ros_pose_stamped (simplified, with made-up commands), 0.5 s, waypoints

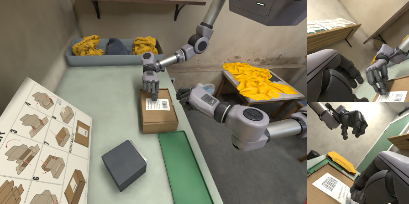R 458 72 97, 9 61 -79, 11 78 61, 0, tips 14 43 123, 21 50 125, 5 48 125, -11 41 62, -27 38 57. L 391 210 196, 33 -57 -75, -38 65 -66, 27, tips 15 -25 124, 22 -67 125, 5 -67 125, -11 -40 66, -27 -38 60. Base. Camera 628 547 566, -23 -68 -70, -96 26 7
right_pose: {position: {x: 0.4583, y: 0.0719, z: 0.0973}, orientation: {x: 0.065, y: 0.943, z: 0.324, w: 0.023}}
right_gripper: {position: 0.0000}
right_thumb: {thumb_x: 0.0142, thumb_y: 0.0430, thumb_z: 0.1233}
right_index: {index_x: 0.0207, index_y: 0.0503, index_z: 0.1255}
right_middle: {middle_x: 0.0050, middle_y: 0.0483, middle_z: 0.1248}
right_ring: {ring_x: -0.0114, ring_y: 0.0406, ring_z: 0.0622}
right_little: {little_x: -0.0272, little_y: 0.0383, little_z: 0.0569}
left_pose: {position: {x: 0.3905, y: 0.2104, z: 0.1959}, orientation: {x: -0.244, y: 0.904, z: -0.338, w: 0.092}}
left_gripper: {position: 0.0268}
left_thumb: {thumb_x: 0.0151, thumb_y: -0.0255, thumb_z: 0.1240}
left_index: {index_x: 0.0223, index_y: -0.0672, index_z: 0.1253}
left_middle: {middle_x: 0.0050, middle_y: -0.0673, middle_z: 0.1252}
left_ring: {ring_x: -0.0113, ring_y: -0.0401, ring_z: 0.0658}
left_little: {little_x: -0.0271, little_y: -0.0379, little_z: 0.0596}
base: {forward: 0.0000, left: 0.0000, turn_left: 0.000}

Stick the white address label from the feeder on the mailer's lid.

right_pose: {position: {x: 0.4297, y: 0.0750, z: 0.0830}, orientation: {x: 0.065, y: 0.943, z: 0.325, w: 0.023}}
right_thumb: {thumb_x: 0.0153, thumb_y: 0.0443, thumb_z: 0.1236}
right_index: {index_x: 0.0207, index_y: 0.0493, index_z: 0.1245}
right_middle: {middle_x: 0.0050, middle_y: 0.0495, middle_z: 0.1248}
right_ring: {ring_x: -0.0114, ring_y: 0.0415, ring_z: 0.0602}
right_little: {little_x: -0.0272, little_y: 0.0383, little_z: 0.0542}
left_pose: {position: {x: 0.3899, y: 0.2134, z: 0.1971}, orientation: {x: -0.244, y: 0.904, z: -0.338, w: 0.093}}
left_gripper: {position: 0.0265}
left_thumb: {thumb_x: 0.0151, thumb_y: -0.0263, thumb_z: 0.1237}
left_index: {index_x: 0.0224, index_y: -0.0672, index_z: 0.1254}
left_middle: {middle_x: 0.0050, middle_y: -0.0671, middle_z: 0.1256}
left_ring: {ring_x: -0.0115, ring_y: -0.0405, ring_z: 0.0662}
left_little: {little_x: -0.0274, little_y: -0.0378, little_z: 0.0597}
